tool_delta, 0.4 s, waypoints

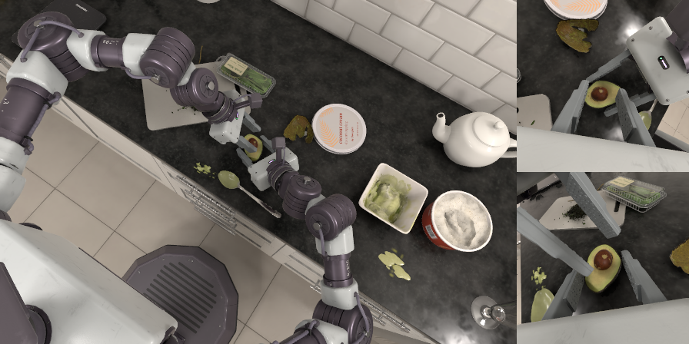R 28 772 341, -46 51 73, 85 1 53, 60. L 35 734 340, 56 82 -10, -17 0 -99, 46. Camera 789, 6 94 33, 100 -6 0

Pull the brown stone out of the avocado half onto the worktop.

R500499500500500500484 L500500502499500501500
